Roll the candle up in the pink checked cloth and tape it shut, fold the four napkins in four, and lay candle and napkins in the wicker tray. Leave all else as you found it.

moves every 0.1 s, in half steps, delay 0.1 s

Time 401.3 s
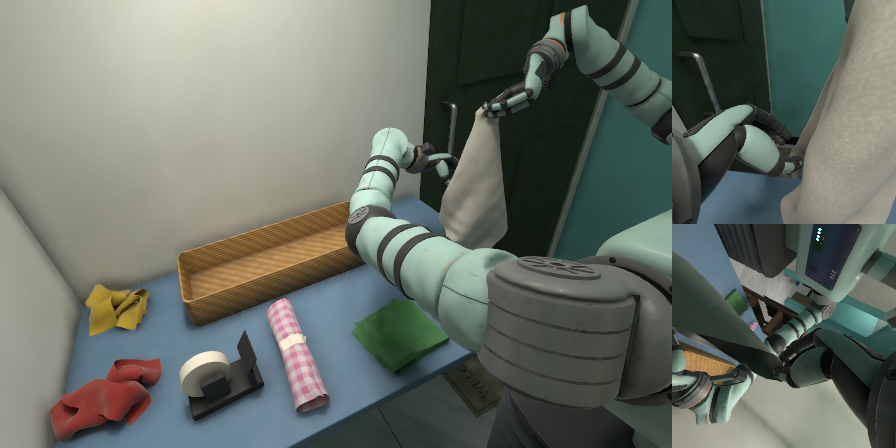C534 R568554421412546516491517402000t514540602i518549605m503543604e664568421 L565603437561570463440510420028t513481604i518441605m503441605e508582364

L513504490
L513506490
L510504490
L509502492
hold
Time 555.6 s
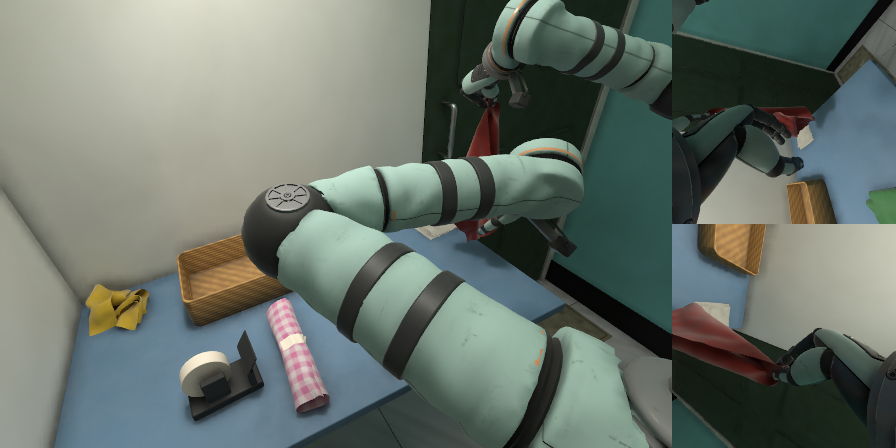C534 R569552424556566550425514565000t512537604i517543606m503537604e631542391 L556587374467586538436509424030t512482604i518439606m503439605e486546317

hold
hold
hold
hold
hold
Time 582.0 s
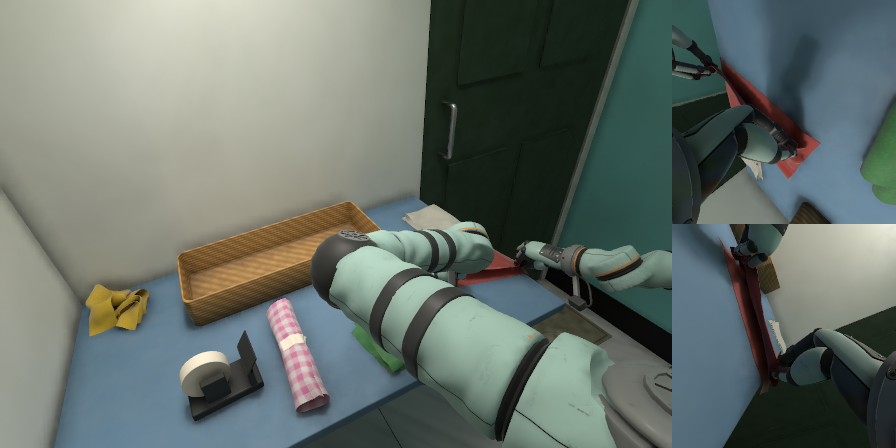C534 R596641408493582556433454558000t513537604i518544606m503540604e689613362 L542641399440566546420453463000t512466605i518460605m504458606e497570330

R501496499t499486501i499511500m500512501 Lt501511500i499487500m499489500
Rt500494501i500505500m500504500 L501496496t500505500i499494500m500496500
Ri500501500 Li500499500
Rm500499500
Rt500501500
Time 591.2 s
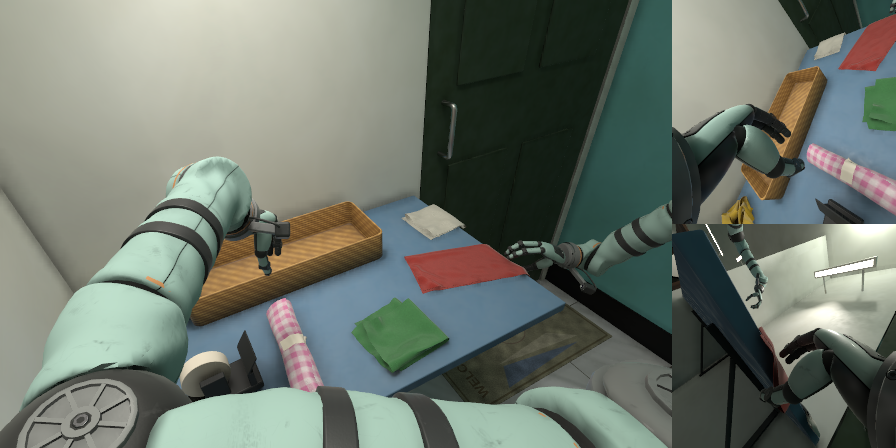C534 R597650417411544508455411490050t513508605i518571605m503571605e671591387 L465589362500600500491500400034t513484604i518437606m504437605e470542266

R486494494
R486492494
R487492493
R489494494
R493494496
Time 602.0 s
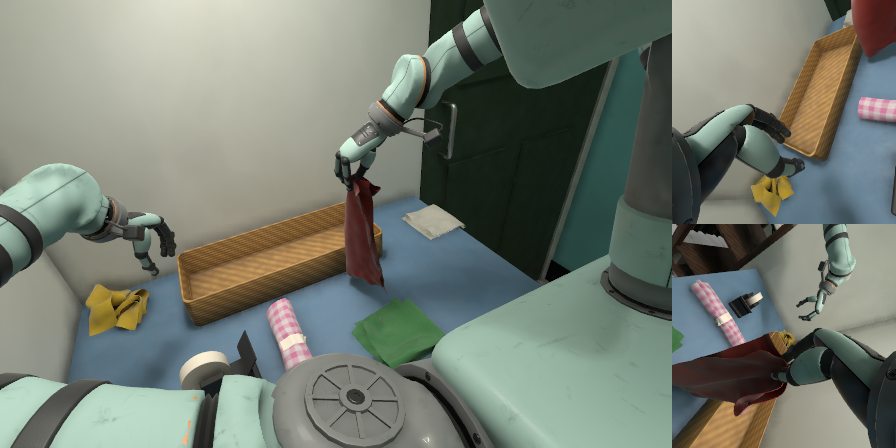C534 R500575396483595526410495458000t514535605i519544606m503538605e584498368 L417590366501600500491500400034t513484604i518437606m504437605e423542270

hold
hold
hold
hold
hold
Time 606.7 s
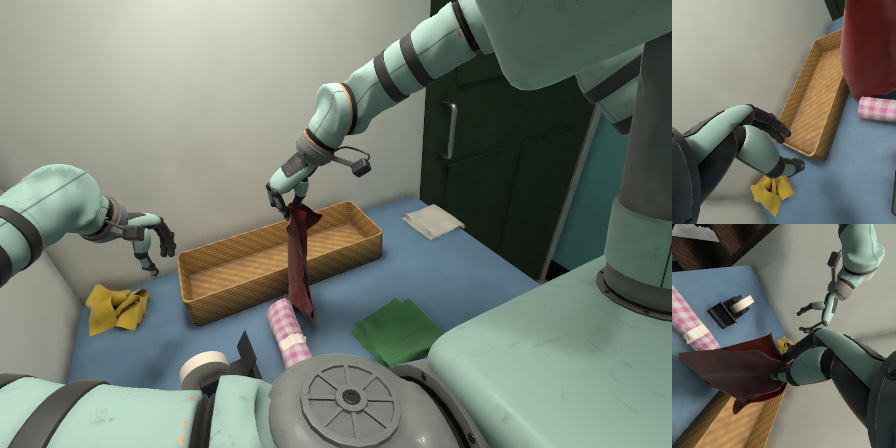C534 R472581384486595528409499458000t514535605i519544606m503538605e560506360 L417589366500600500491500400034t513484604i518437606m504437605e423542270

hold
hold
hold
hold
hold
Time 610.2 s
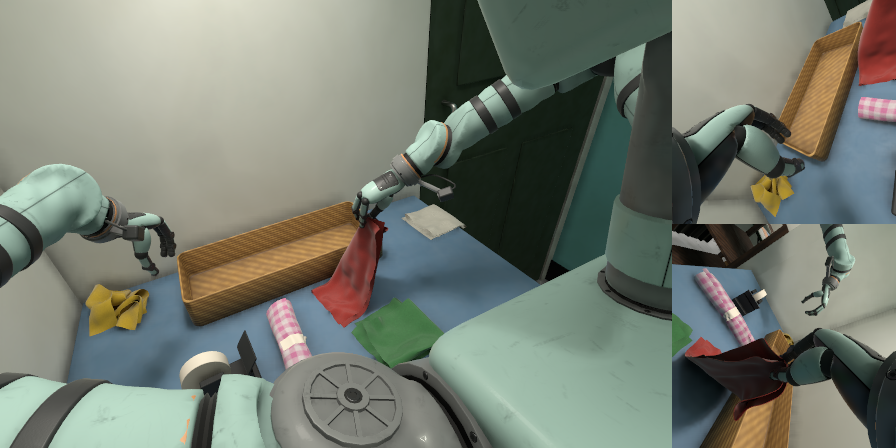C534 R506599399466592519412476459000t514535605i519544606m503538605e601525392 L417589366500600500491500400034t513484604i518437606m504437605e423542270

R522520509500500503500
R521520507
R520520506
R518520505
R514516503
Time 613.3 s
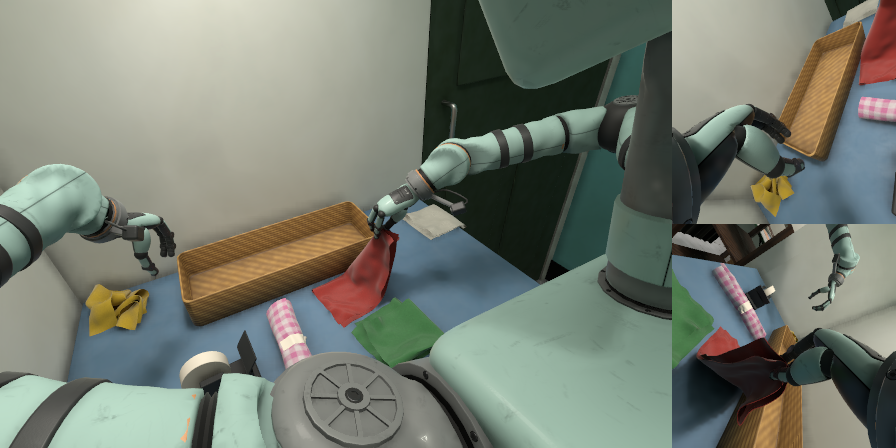C534 R513609403465592518413475458000t514535605i519544606m503538605e619558399 L417589366500600500491500400034t513484604i518437606m504437605e423541270

R494518503506492489500
R492518500507492487500
R490518496509494486500
R489514491510494485500
R485510487509494483500
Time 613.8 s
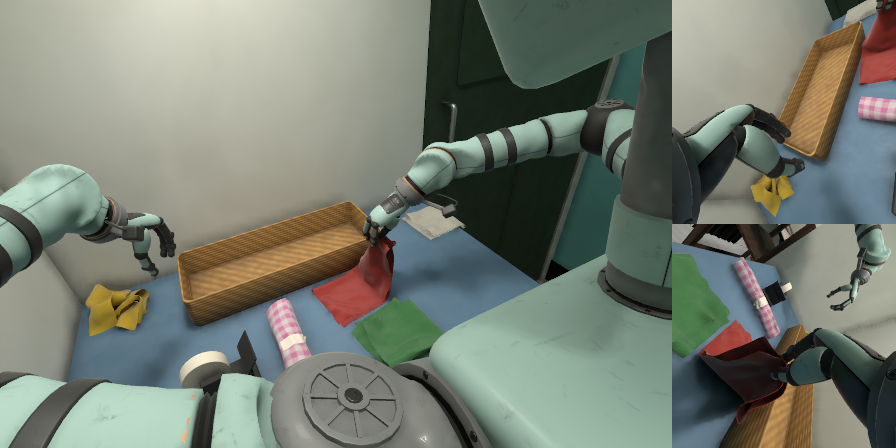C534 R510615403475594521413488452000t514535605i519544606m503538605e612559400 L417590366500600500491500400034t513484604i518437606m504437605e423541270

R480508486509496480500
R479508484510496482500
R478510483509496483500
R479510484509498483500
R480510486507498485500
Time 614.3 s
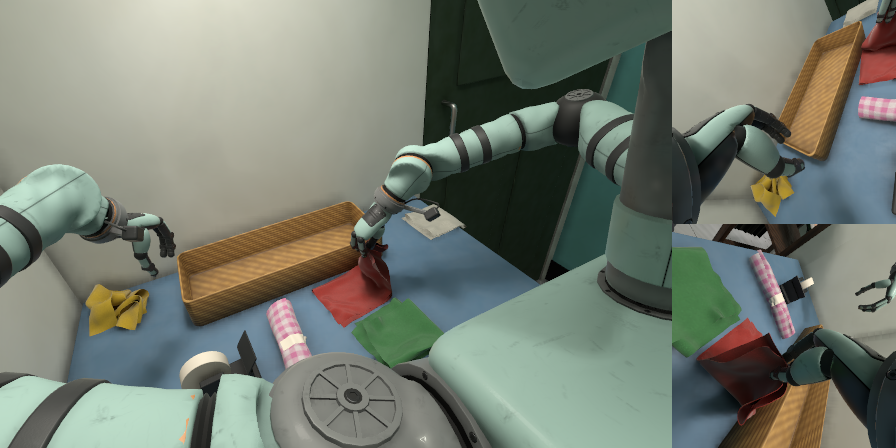C534 R505619399490595529415507448000t514535605i519544606m503538605e599554400 L417590366500600500491500400034t513484604i518437606m504437605e423541270

R482510484509498486500
R482512484507500487500
R483512486507500487500
R483512486509498489500
R485512487507500490500
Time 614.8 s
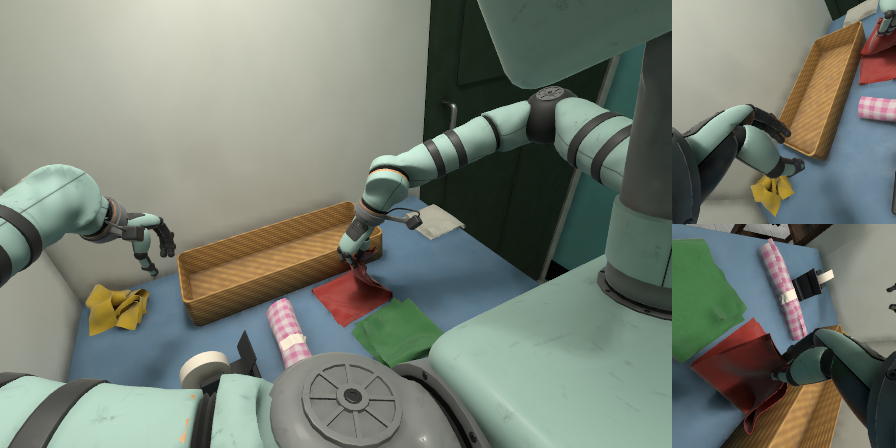C534 R499623396502593535418522448000t514535605i519544606m503538605e586552398 L417590366500600500491500400034t513484604i518437606m504437605e423541270

R483512486506500489500
R483514486506500489500
R483514486506500489500
R485514487507500487500
R485516487507500487500
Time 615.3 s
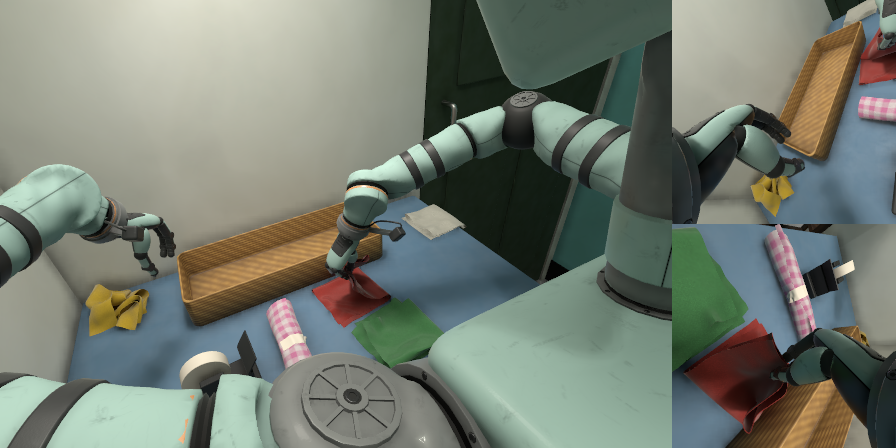C534 R494627393513590541421534449000t514535605i519544606m503538605e574552395 L417590366500600500491500400034t513484604i518437606m504437605e423541270

R485516487506500489500
R485516487507500490500
R486516488507500490500
R487516490507500490500
R490518490506500492500
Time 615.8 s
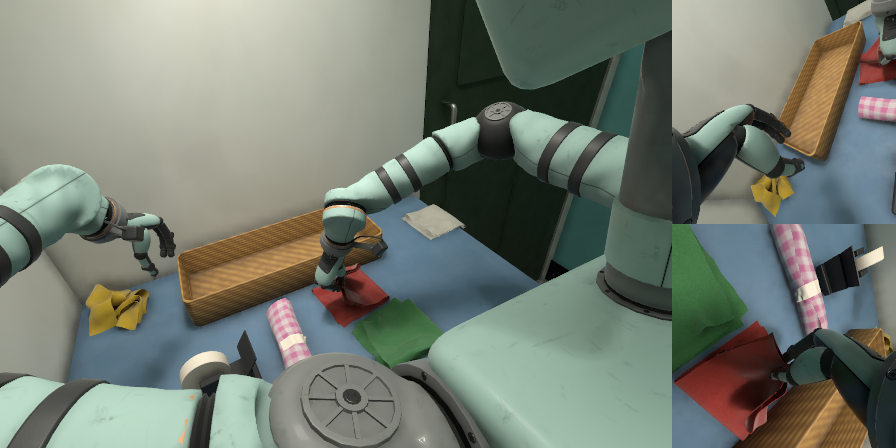C534 R490633390523586546426546452000t514535605i519545606m503538605e563553390 L417590366500600500491500400034t513484604i518437606m504437605e423541270

R493520490506500492500
R494520491504500493500
R496516493504500496500
R499512496504500496500
R500506497
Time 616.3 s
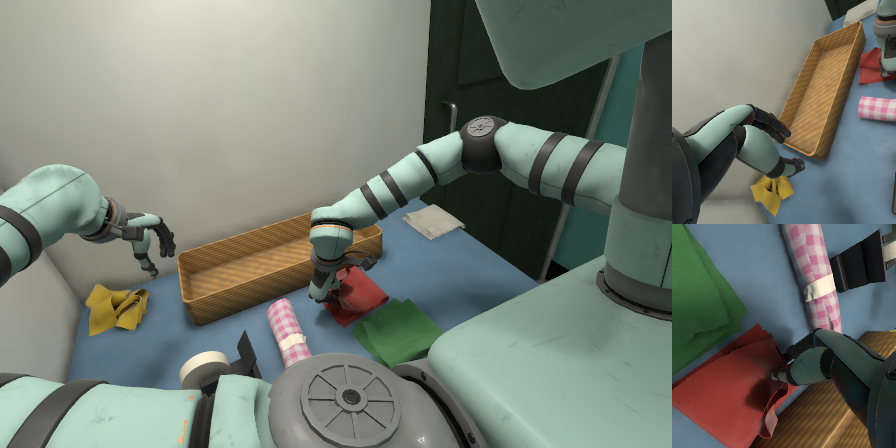C534 R487639388529582550429553454000t514535605i519545606m503538605e555557385 L417590366500600500491500400034t513484604i518437606m504437605e423541270

hold
hold
hold
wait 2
R501498499499500504500t500518492i498487494m501497497
R500498497494500508500t499501498i499502499m500510500
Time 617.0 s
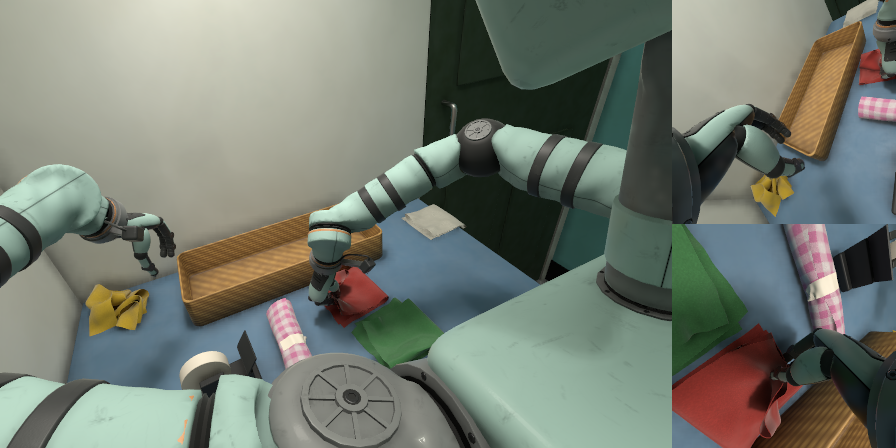C534 R487640388529581550429554454000t514535605i519545606m503538605e554557384 L417590366500600500491500400034t513484604i518437606m504437605e423541270

R500496497491500514500t498483499i499516500m500520501
R499498499488500517500t498478500i498519500m500521501
R497498497487500518500t499477500i498519499m501515499
R499498496487500521500t500488500i499510499m501511499
R499498496487500521500
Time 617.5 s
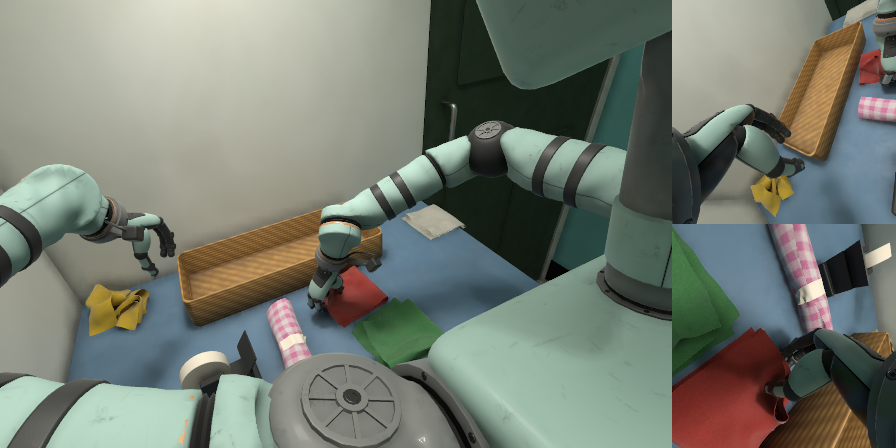C534 R485640387517589542422538450034t513515605i518564606m503560605e560560388 L417590366500600500491500400034t513484604i518437606m504437605e423541270

R497500497487500521500
R496500496487500521500
R497498494487500521500
R499498496488500520500
R497500497488500520500
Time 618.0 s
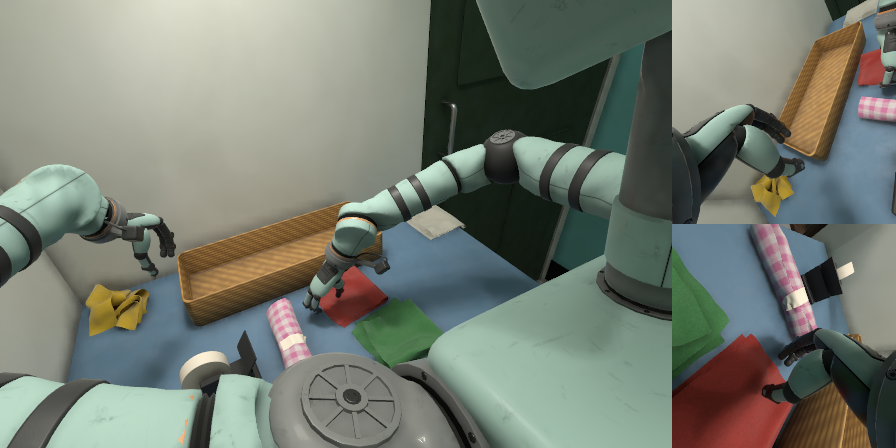C534 R483640386498595530417516446040t513513604i518566605m503565605e569567393 L417590366500600500491500400034t513484604i518437606m504437605e423541270

R500500497490500515500
R503500497493500510500
R501498499497500506500
hold
hold
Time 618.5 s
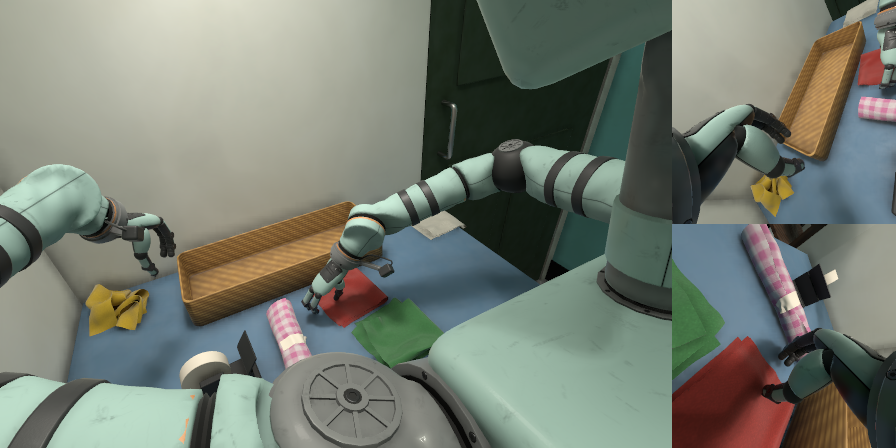C534 R482641385489596524416504446040t513513604i518566605m503565605e574572394 L417590366500600500491500400034t513484604i518437606m504437605e423541270

R503490497
R506482497499502501500
R506476497
R506470497499502501500
R506466497499502501500
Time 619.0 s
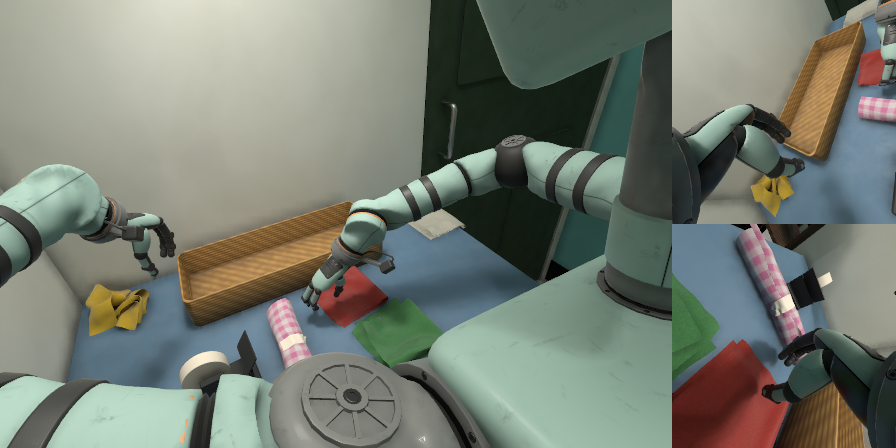C534 R483637385488597523415503447040t513513604i518566605m503565605e575570395 L417590366500600500491500400034t513484604i518437606m504437605e423541270

R507464496500502503500e507478504
R507466496500502503500e507478504
R507468499499502501500e507484504
R506474497499502501500e506490503
R506480497e504494501
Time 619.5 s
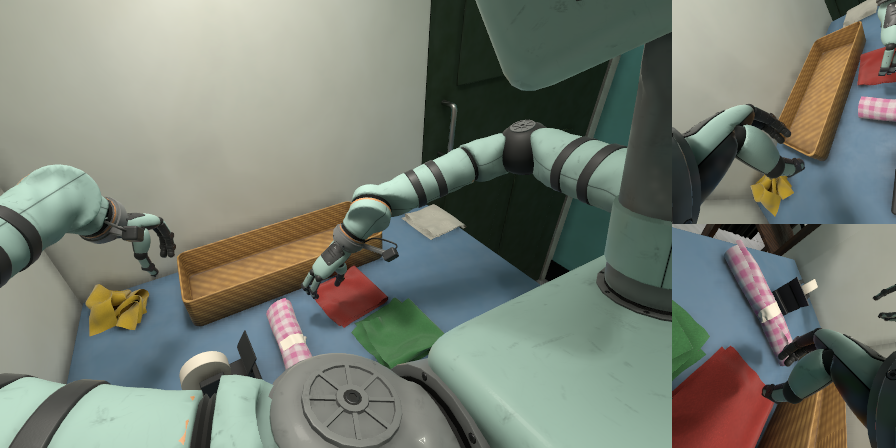C534 R484629385487597523414501448040t513513604i518566605m503565605e577564397 L417590366500600500491500400034t513484604i518437606m504437605e423542270

R504488499499500501500e500498500
hold
hold
R501492499 L494500503501496499500t500497500i500503500m500503500
R503488500 L483504505501490499500i500502500m500501500
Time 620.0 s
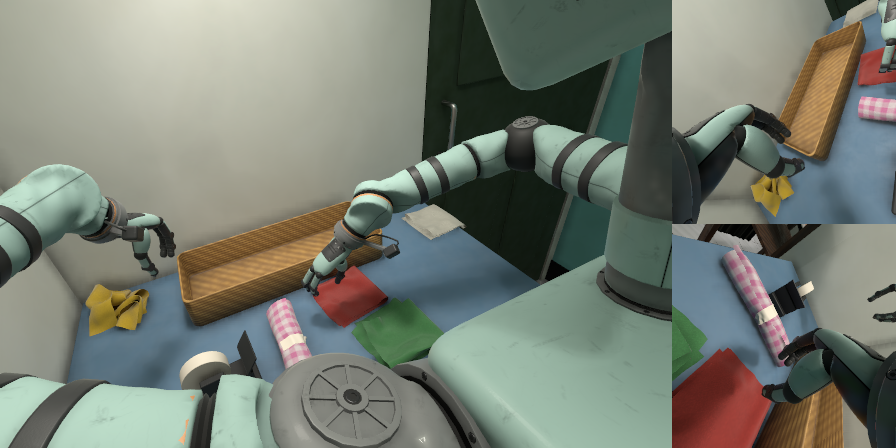C534 R484627385486597522414500449040t513513604i518566605m503565605e578563397 L417590366501600500492501400034t513484604i518437606m504437605e423541270

R504482499500502500500 L473508507504484499500t501490499i500506499m500503499
R507478499499502499500 L463510508506480500500t500496500i500503500m500504500
R509476497 L460514508506478500500t500494499i500505499m500503499
R510474499497502500500 L460518511507478499500t499501500i500501500m500501500
R511474500 L460520511507480499500m500501500
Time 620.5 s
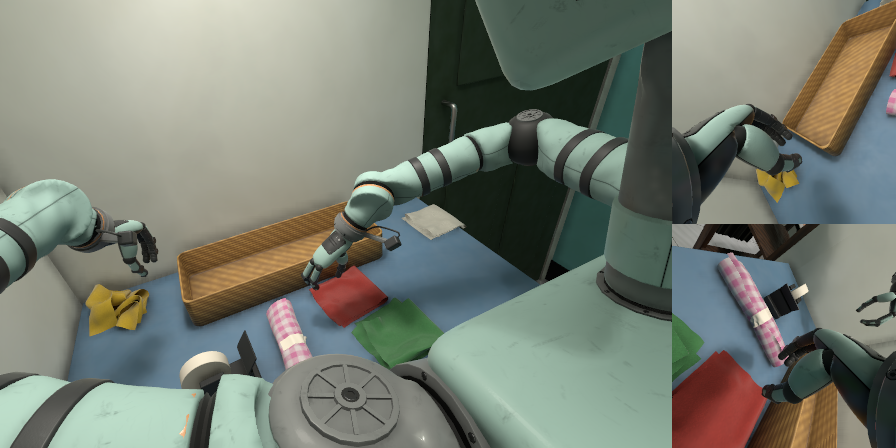C534 R485622385487597521414500450040t513513604i518566605m503565605e579560397 L407594369502600505509505401022t513477604i518443605m504442605e422543272

R513474502499502501500 L463520511504480499500
R514472500 L463520511506480500500i500499500
R516472499499502499500 L466522511506480500500
R516474499497504500500 L467524509506480500500
R516474502 L467524509506482500500
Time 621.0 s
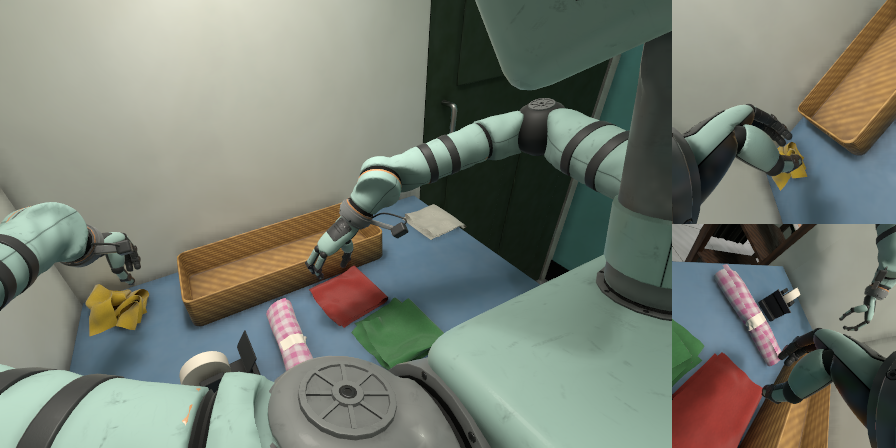C534 R488616385488597520412499452040t513513604i518566605m503565605e583556398 L396601372503599510528509404023t512479604i518443605m504443605e421546275

R518472502499502499500 L472526511506482500500
R518470502499502499500 L473526509506482500500
R520472500499502501500 L473526509506484500500
R524472502499504501500 L473528509504484501500
R528472500499504501500 L476530510504486501500
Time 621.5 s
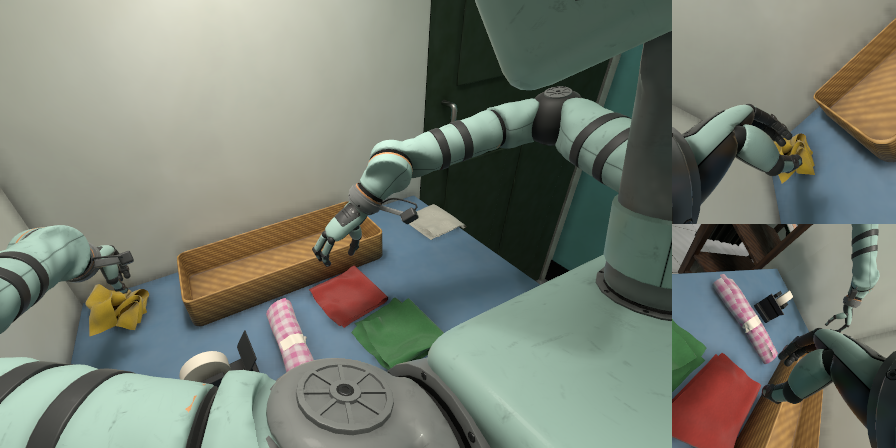C534 R492609386487597519411498454040t513513604i518566605m503565605e588552399 L387609376502599515543513411024t512479604i518442605m504443605e421550280

R530470502499504501500 L476532510506486500500
R534470503497504500500 L479534510506486500500
R537470503497504500500 L479536510504486501500
R540470503499504501500 L477538508504486501500
R540470503499504501500 L480538508504488501500e505522534
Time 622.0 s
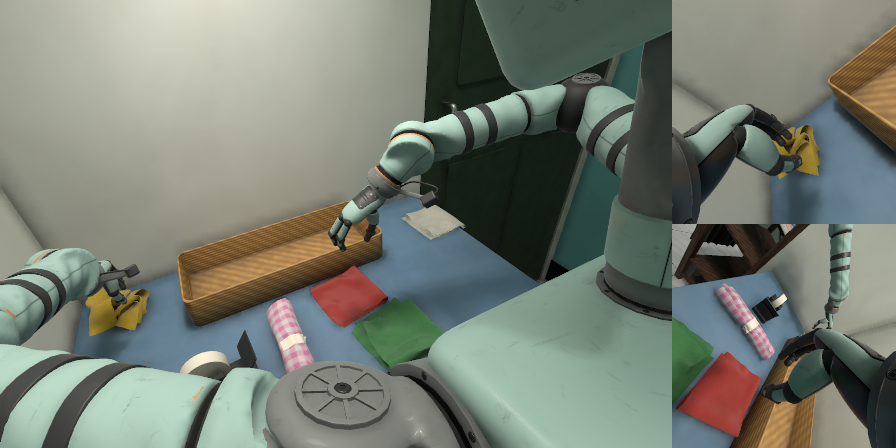C534 R501601387487598518409496458040t513513604i518566605m503565605e598548399 L380620379500598519555516418024t512479604i518442605m504443605e421556286

R540470503 L483538508504488501500
R540472503499504501500 L486536508504490501500
R534478503 L490530504503492503500
R524484502499502499500 L494518503501494501500
R514490500 L499508501
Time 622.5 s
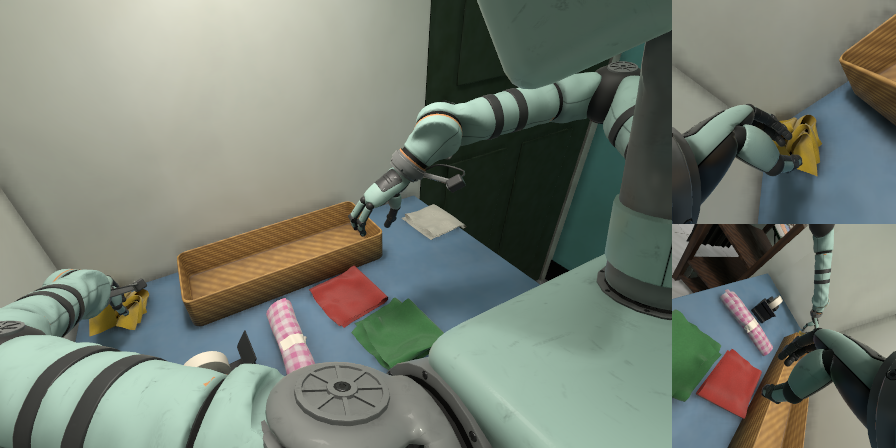C534 R511594388487598517408494461040t513513604i518566605m503565605e609544398 L375630381497597522562519424024t512479604i518442605m504443605e422562293

hold
R503496497
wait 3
L504494499
hold
L504494499
hold
hold
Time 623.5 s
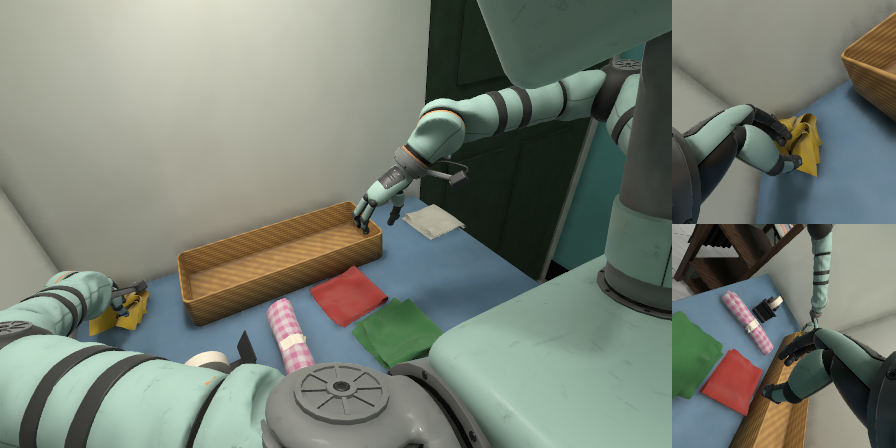C534 R512594388487598517408495461040t513513604i518566605m503565605e610544398 L374631381497597522563519424024t512479604i518442605m504443605e422563294

L504498499
L504504499
L504508499
L504510499
L504512499
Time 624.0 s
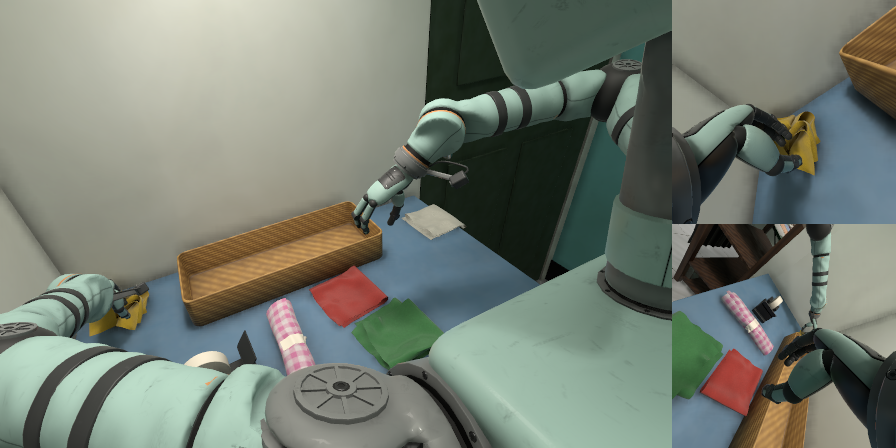C534 R512594388487598517408495461040t513513604i518566605m503565605e610544398 L374633381497597522563519424024t512479604i518442605m504443605e422564295

L503514497
L503514497
L503512500
L503512500
L503514497
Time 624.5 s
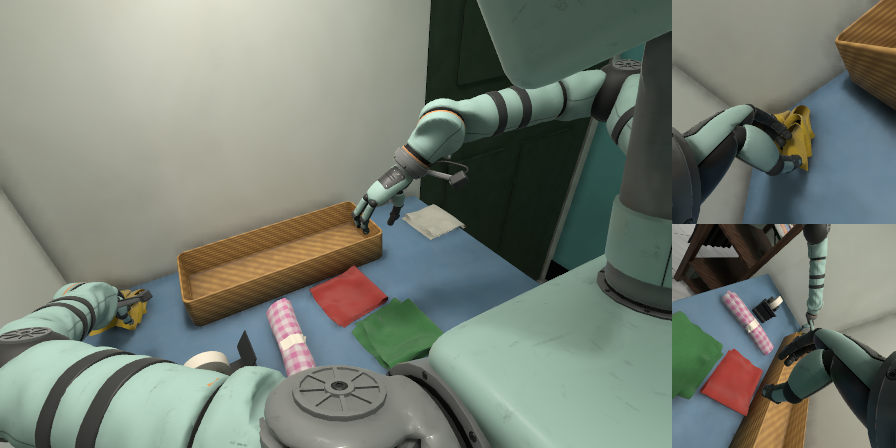C534 R512594388487598517408495461040t513513604i518566605m503565605e610544398 L374638382497597522563519424024t512479604i518442605m504443605e423568296

L503514497
L504512499
L504508499
L504504499
L504500499
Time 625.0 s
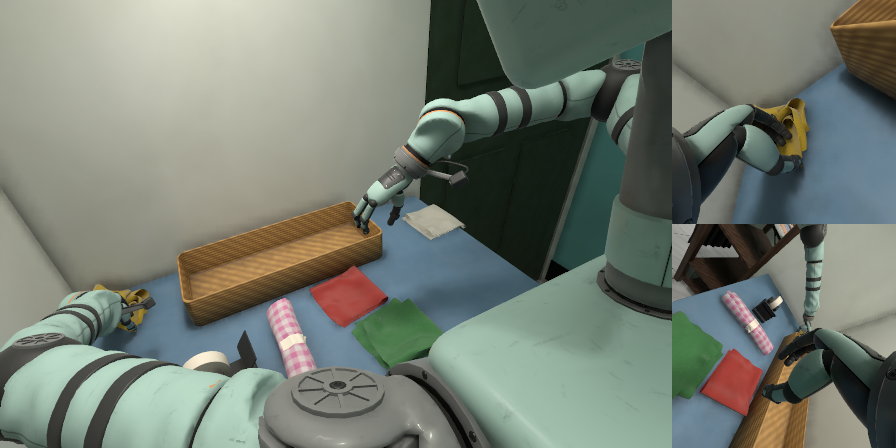C534 R512594388487598517408495461040t513513604i518566605m503565605e610544398 L374642381497597522563519424024t512479604i518442605m504443605e424571297

hold
hold
Lt500498500i500501500m500502500
L504496499497500500500t500496500i500504500m500505500
L504496499496500499500
L504496499494498497500t500496500i500504500m500505500
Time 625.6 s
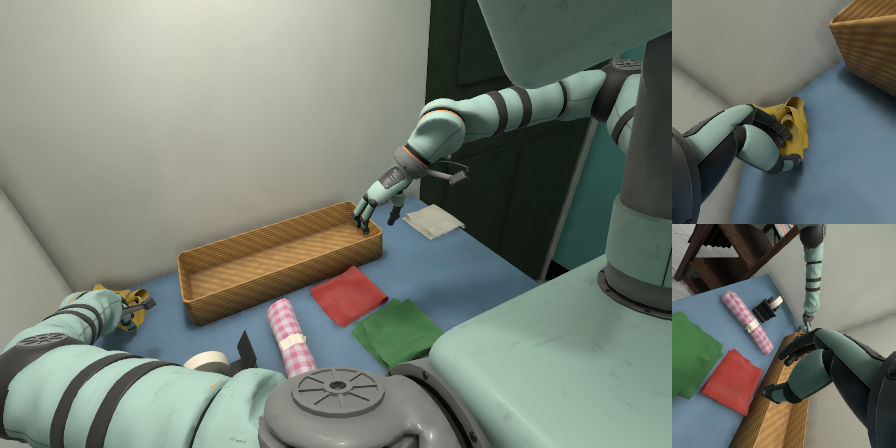C534 R512594388487598517408495461040t513513604i518566605m503565605e610544398 L374643381498598521563518424019t513476604i518444605m504445605e424572298

L504496499493498496500t500497500i500504500m500505500
L503496500494500497500t500497500i500504500m500505500
L504496499494500497500t500497500i500504500m500505500
L504496499493500496500t500497500i500504500m500505500
L506496497493500496500t500497500i500504500m500505500
